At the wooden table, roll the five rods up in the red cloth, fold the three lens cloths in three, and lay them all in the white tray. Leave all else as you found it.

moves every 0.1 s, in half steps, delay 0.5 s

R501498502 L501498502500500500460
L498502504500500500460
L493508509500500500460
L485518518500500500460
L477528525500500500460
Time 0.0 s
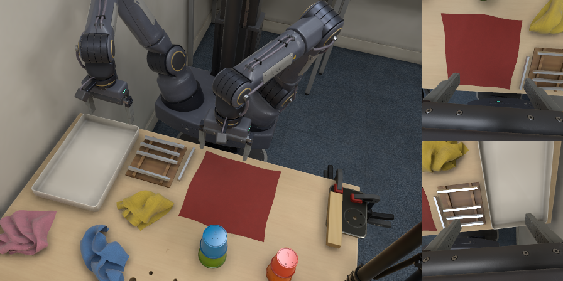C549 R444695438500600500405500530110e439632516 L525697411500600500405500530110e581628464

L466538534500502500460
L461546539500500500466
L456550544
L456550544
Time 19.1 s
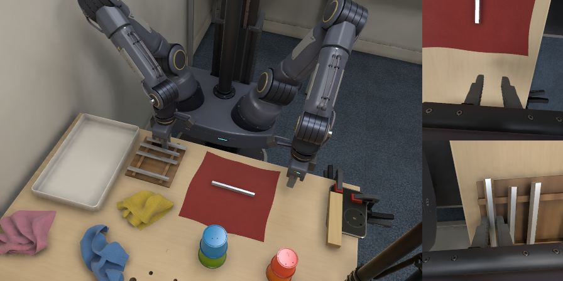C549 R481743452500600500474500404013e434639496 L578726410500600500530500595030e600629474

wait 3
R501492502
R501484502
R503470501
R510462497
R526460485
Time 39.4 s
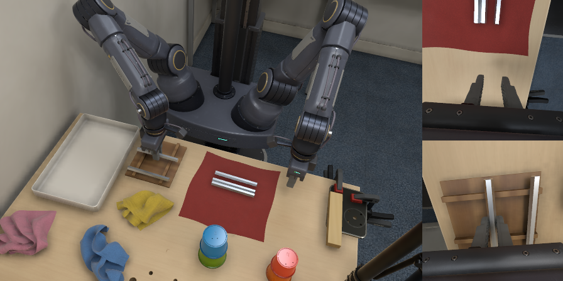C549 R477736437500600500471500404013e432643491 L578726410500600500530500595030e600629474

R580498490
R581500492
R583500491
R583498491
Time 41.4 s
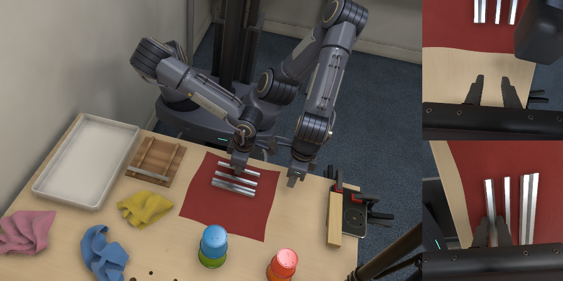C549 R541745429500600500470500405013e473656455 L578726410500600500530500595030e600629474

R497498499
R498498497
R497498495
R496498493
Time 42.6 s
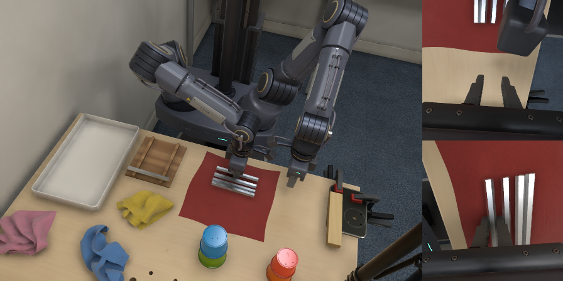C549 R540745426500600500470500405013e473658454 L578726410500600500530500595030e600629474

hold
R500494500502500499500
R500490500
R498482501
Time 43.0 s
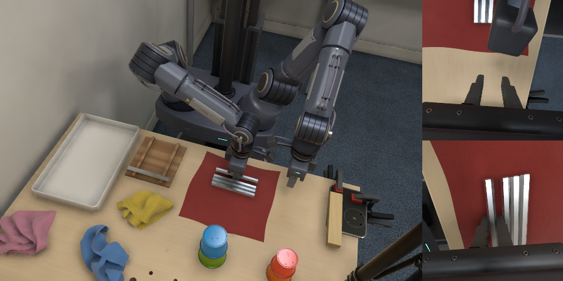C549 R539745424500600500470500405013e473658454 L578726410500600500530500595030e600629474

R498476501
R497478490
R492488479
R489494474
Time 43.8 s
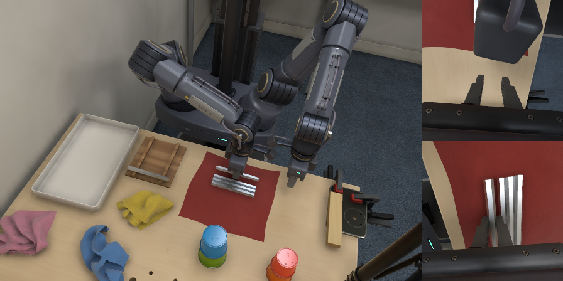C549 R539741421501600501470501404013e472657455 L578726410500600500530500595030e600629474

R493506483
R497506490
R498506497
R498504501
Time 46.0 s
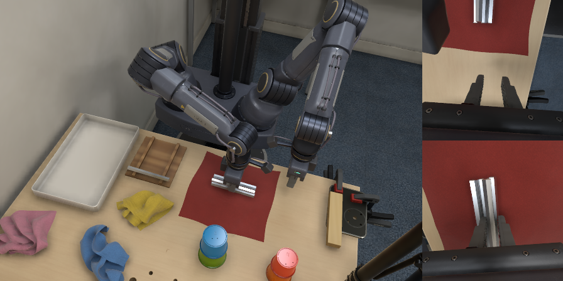C549 R536743413500600501470501405018e472661452 L578726410500600500530500595030e600629474

R457468506
R436480510
R425492511e439486522
R421498512e437490523
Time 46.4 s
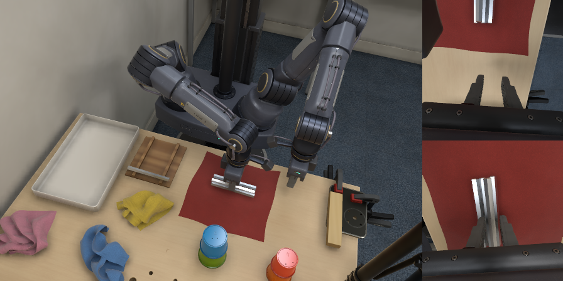C549 R535737413500600501470501404024e471659454 L578726410500600500530500595030e600629474

R419498513e440488528
R418498514e441486534
R418498514e444488535
R421500512e449490535
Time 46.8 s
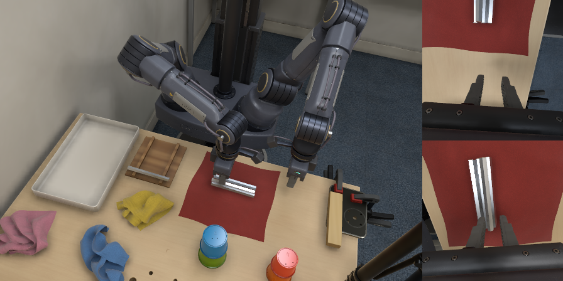C549 R524734415500600500470501405024e462655458 L578726410500600500530500595030e600629474

R418500511498502501500e450490537
R418498511
R419498513
R421498512
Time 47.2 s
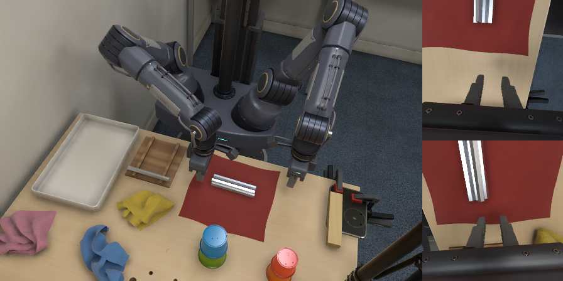C549 R507734417501600500470501404024e449652465 L578726410500600500530500595030e600629475

R419500513
R423500511
R428504512
R445516509
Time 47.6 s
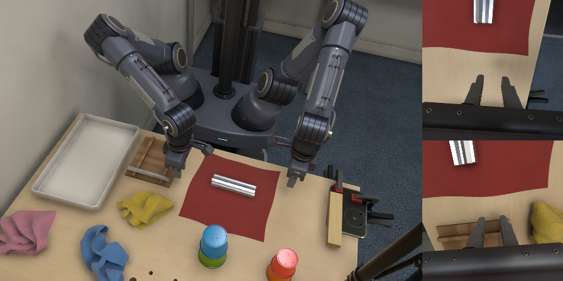C549 R490734419500600500469500405024e439650473 L578726410500600500530500595030e600629474

R462530506
R481536504
R494534501
R500524500
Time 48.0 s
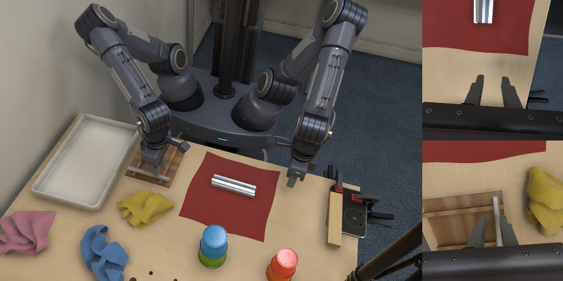C549 R473734421500600500470500405024e432648481 L578726410500600500530500595030e600629474

R501514502
R501506502
R501502502
hold
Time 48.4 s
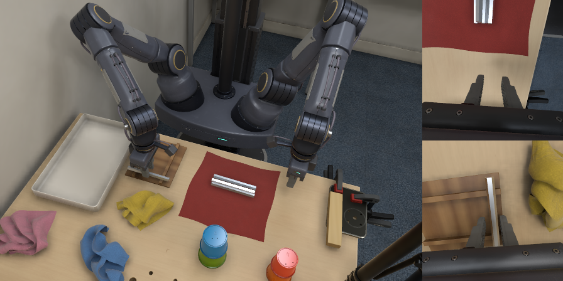C549 R469741422500600500470500405024e430650481 L578726410500600500530500595030e600629474

hold
R501498502500498500493
Re495506496
hold
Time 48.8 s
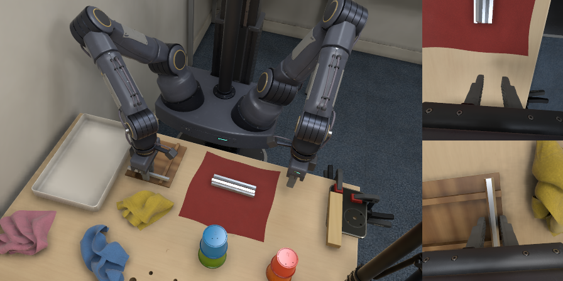C549 R469743421500600500470500405024e430651480 L578726410500600500530500595030e600629474

R498500501
R498498501500500500493
R498498501500500500493
R500498500500500500495
hold
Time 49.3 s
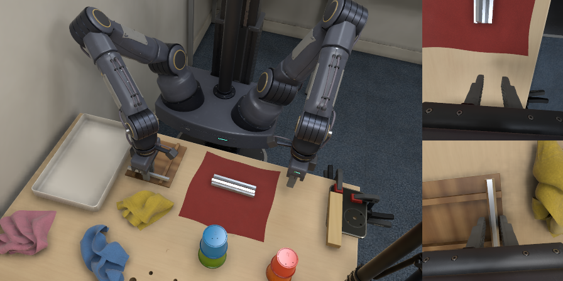C549 R470743422500600500470500404020e429651480 L578726410500600500530500595030e600629474

R501498502500500500495
R499498503498500501504
hold
R501500502500500500500
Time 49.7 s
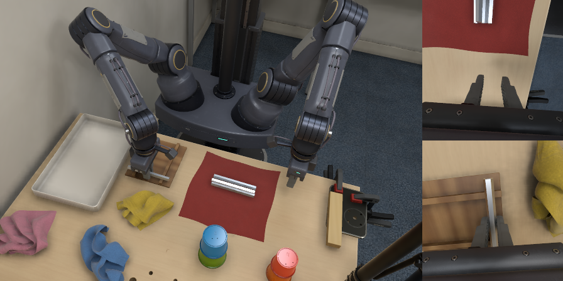C549 R469743421500600500470500404013e429651480 L578726410500600500530500595030e600629474

hold
R501498502
R498492501
R500484500
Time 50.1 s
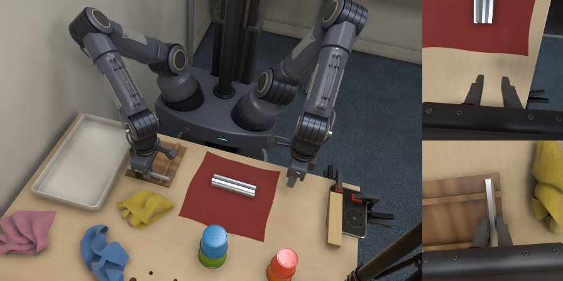C549 R469743421500600500470500404013e429651480 L578726410500600500530500595030e600629474

R503472501
R507464500
R521458500
R537458499
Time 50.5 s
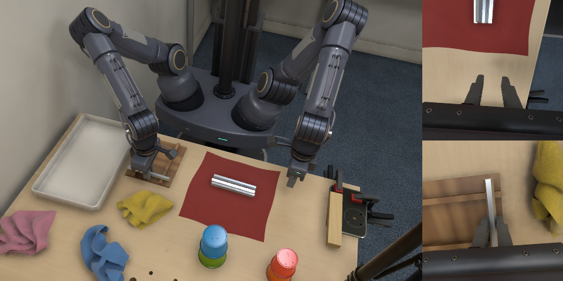C549 R469743421500600500470500404013e429651480 L578726410500600500530500595030e600629474

R558472501
R573486499
R581496499
R581498499e535510461
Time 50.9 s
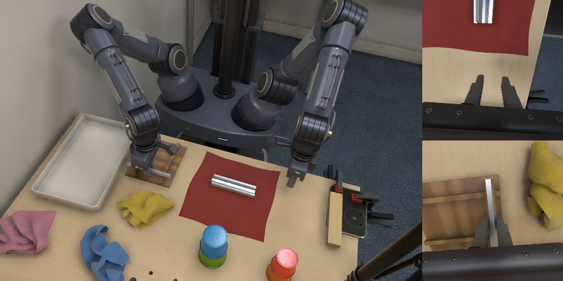C549 R471736421500600500470500404013e431649482 L578726410500600500530500595030e600629474

R582500501e537512460
R583498500
R582498498
R583498500
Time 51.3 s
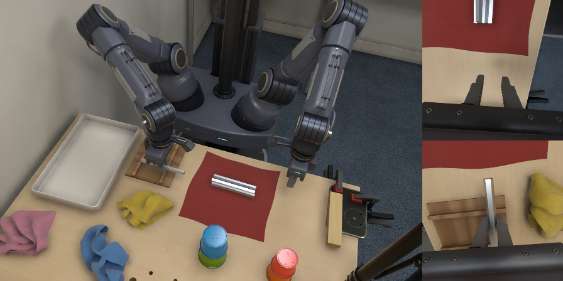C549 R485732421500600500470500405013e437648477 L578726410500600500530500595030e600629474

R581498499
R581498499
R581500499
R582500501
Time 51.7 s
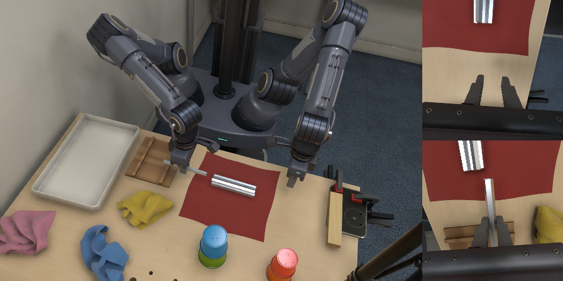C549 R505732420500600500470500405013e446650469 L578726410500600500530500595030e600629474

R576500499e553518471
R572502500
R558514501
R542524501
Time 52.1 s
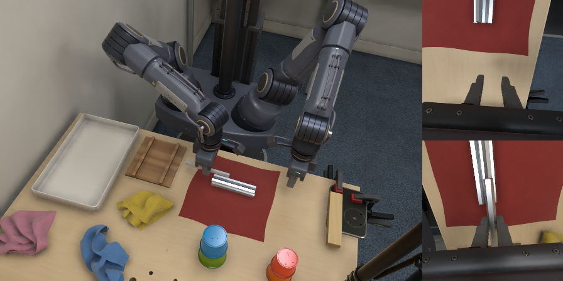C549 R520732420500600500470500405013e458651462 L578726410500600500530500595030e600629474

R524530502
R511530503
R503524501
R498516501
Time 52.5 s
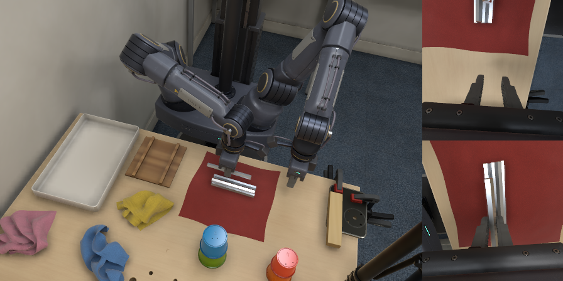C549 R535734420500600500470500404013e469655457 L578726410500600500530500595030e600629474

R498506501
hold
hold
hold
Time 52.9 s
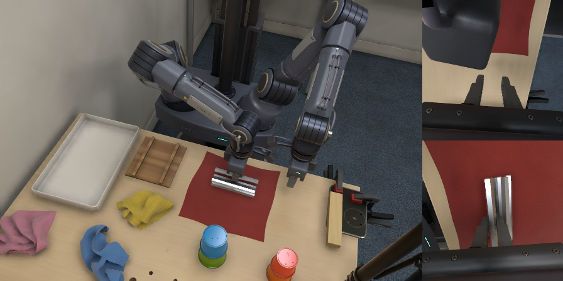C549 R538740419500600500470500404013e472658454 L578726410500600500530500595030e600629474

R499498503
hold
R499500503
R498502501500502500500
R498504501
R498504501
hold
R498502501
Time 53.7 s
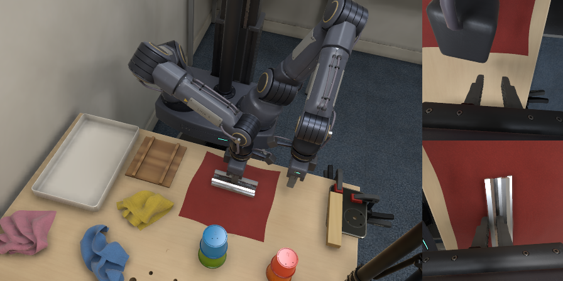C549 R538741419500600500470500404013e472658454 L578726410500600500530500595030e600629474

hold
hold
hold
R498498501499500498500
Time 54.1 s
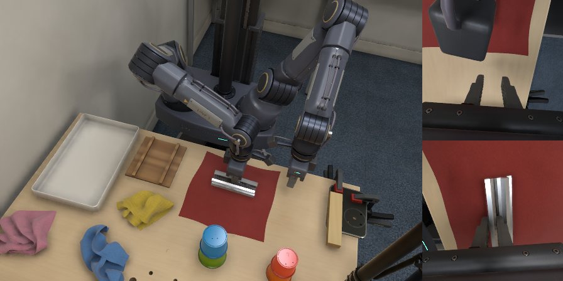C549 R538742419500600500470500405013e472658454 L578726410500600500530500595030e600629474

hold
R498500501
hold
hold
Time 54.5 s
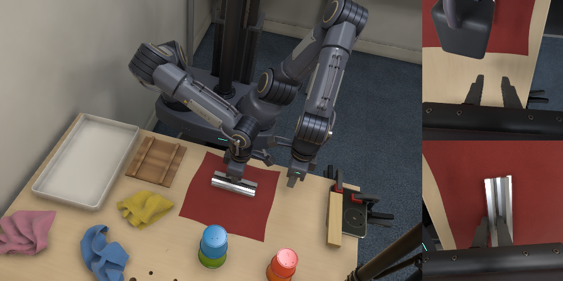C549 R538743419500600500470500405013e472658454 L578726410500600500530500595030e600629474

R498498501
hold
hold
hold
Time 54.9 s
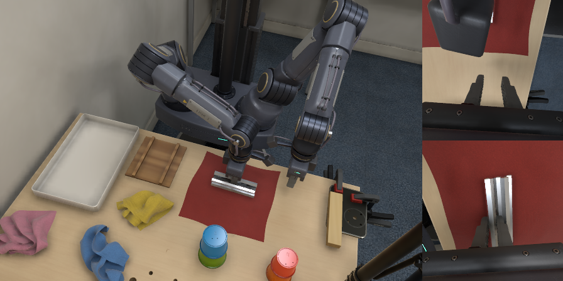C549 R538743419500600500470500405013e472658454 L578726410500600500530500595030e600629474

R499498503500498500510
R499498503500498500504
hold
hold
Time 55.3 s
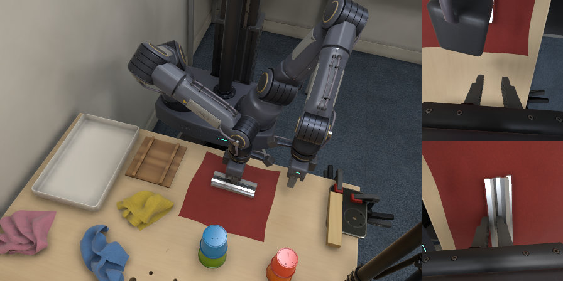C549 R538743419500600500470500405013e472658454 L578726410500600500530500595030e600629474

hold
hold
hold
hold
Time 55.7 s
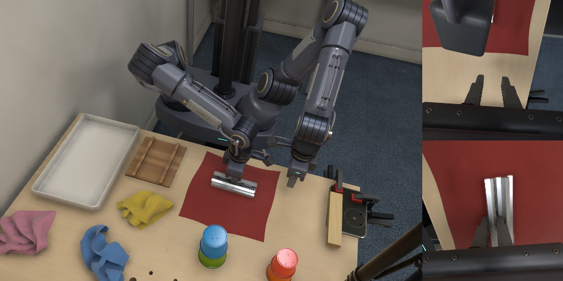C549 R538743419500600500470500405016e472658454 L578726410500600500530500595030e600629474

R500492500
R500486500
R501480502
R499478503
R498480501498502501500
R498484501
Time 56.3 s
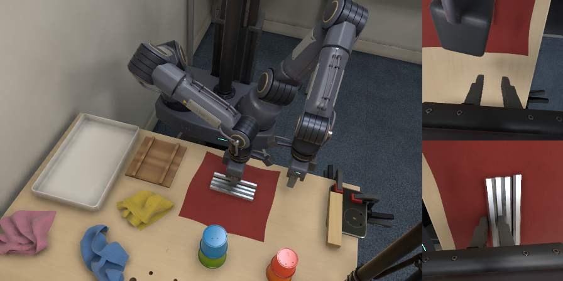C549 R538742419500600500470500405017e472658454 L578726410500600500530500595030e600629474

R498490501
hold
hold
R499500503
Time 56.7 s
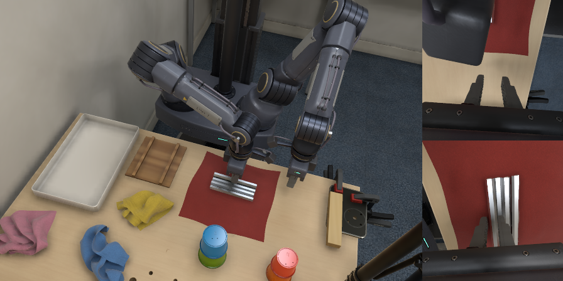C549 R538738419500600500470500405017e472657455 L578726410500600500530500595030e600629474

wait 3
R498500504
hold
hold
R498498501
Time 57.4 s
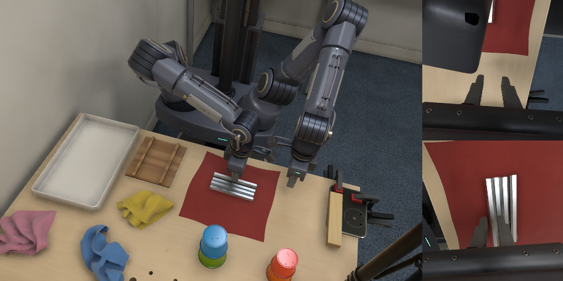C549 R538737419500600500470500405017e472656455 L578726410500600500530500595030e600629474

hold
R498498504500500500517 L499498503500500500504
R495498507
R491496517 L498500504
R486494524 L495500507
R483494533 L487504517
R478494541 L478508529
R476492542e471484517 L471512538
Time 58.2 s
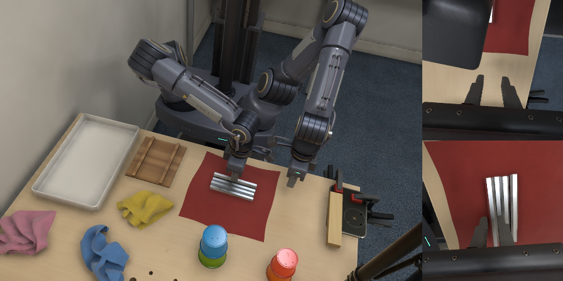C549 R537738419500600500470500405017e472656456 L578726410500600500530500595030e600629475

R476492542 L468516544
R476494542 L466518548
R477496544 L464518549
R479502543 L466520548
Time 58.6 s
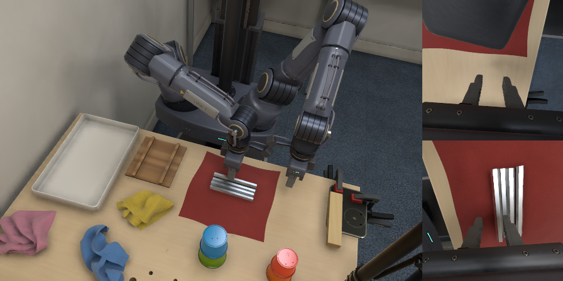C549 R535737424500600499470499405034e468652459 L576727412500600501530500595034e600629476

R482512541502498499500 L466528545
R485518534 L471534538
R491522524 L477536528
R494520517 L483532519
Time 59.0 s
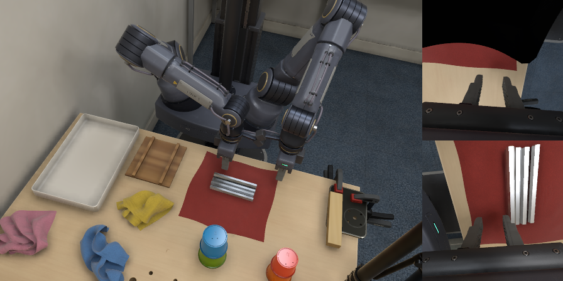C549 R530736433500600499470499405034e462649463 L569731421500600500530500595034e600628478

R497514511 L489522513
R500508507 L493512509
hold
hold
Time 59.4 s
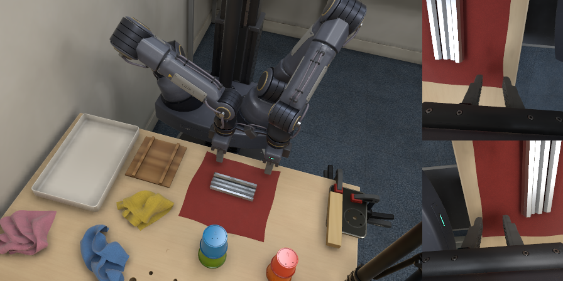C549 R526739440500600500470500405034e460647466 L563737429500600500530500595034e599629476

R498498501
hold
hold
R500502500500500500496 L500502500499498498496
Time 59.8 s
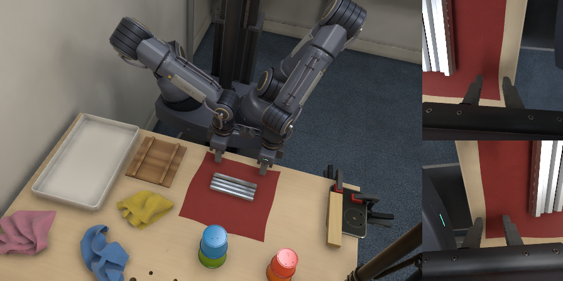C549 R526741442500600500470500405034e460647465 L561742431500600500530500595034e599629473

R498506497 L499504498
R497510495 L498508497
R496510493 L499510494498500501500
R496512493498500501500 L499512494
R497512495 L498512497
R500508496 L498508497
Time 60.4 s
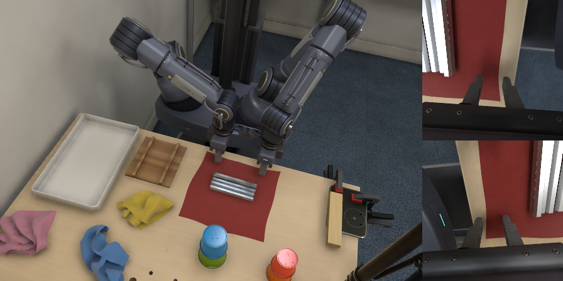C549 R526742442500600500470500404034e460648465 L561742431501600500530500596034e598629473

R500504496 L498504497
R499502498 L499502498
hold
hold
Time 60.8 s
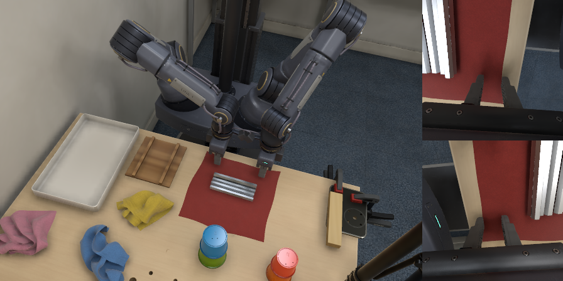C549 R525744440500600500470500405030e460649463 L561744430500600500530500596030e598630469

hold
R499500503
R499502503 L499502503
R498504501 L499504503
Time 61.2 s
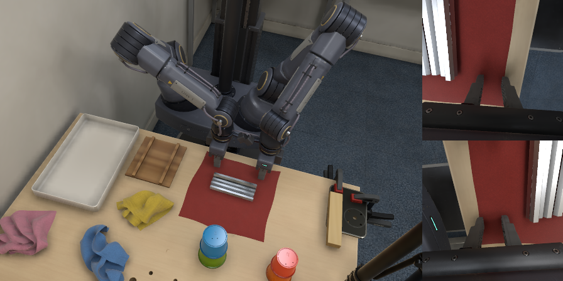C549 R525746439500600500470500405030e461649463 L561746429500600500530500596030e598630468

R498506501 L499504503
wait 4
R498504501500502500494 L498504501500500500494
R497504499 L500504500
R498504497 L499502498
